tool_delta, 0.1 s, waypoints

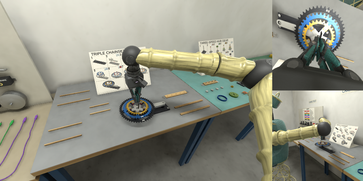R -1 410 495, 7 100 3, -93 7 -36, 4. Base. Camera 1384, 0 59 81, 100 0 0

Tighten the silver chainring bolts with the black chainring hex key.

R472489501500497465496 B500500499
